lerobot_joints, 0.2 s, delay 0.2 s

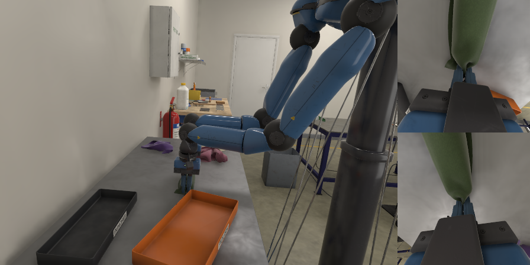R joints -3 14 77 0 -91 -86, 522 -194 19, 0 0 -100, 100 -2 0, 7. L joints -25 21 67 0 -88 -66, 517 12 19, 0 0 -100, -100 2 0, 10. Torso joints 800. Base. Camera 442 892 469, 4 -97 -24, -100 -6 5
{"right_j1.pos": -2.7, "right_j2.pos": 14.1, "right_j3.pos": 77.4, "right_j4.pos": 0.1, "right_j5.pos": -91.4, "right_j6.pos": -85.9, "right_grip.pos": 7, "left_j1.pos": -25.1, "left_j2.pos": 21.0, "left_j3.pos": 67.2, "left_j4.pos": -0.1, "left_j5.pos": -88.0, "left_j6.pos": -66.0, "left_grip.pos": 10, "t1.pos": 800.4, "forward.pos": 0.0, "left.pos": 0.0, "turn_left.pos": 0.0}

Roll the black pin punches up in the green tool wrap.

{"right_j1.pos": -3.1, "right_j2.pos": 11.9, "right_j3.pos": 85.1, "right_j4.pos": 0.0, "right_j5.pos": -96.9, "right_j6.pos": -85.5, "right_grip.pos": 5, "left_j1.pos": -25.7, "left_j2.pos": 19.1, "left_j3.pos": 74.9, "left_j4.pos": -0.1, "left_j5.pos": -93.8, "left_j6.pos": -65.9, "left_grip.pos": 7, "t1.pos": 800.5, "forward.pos": -0.1, "left.pos": 0.2, "turn_left.pos": 0.0}
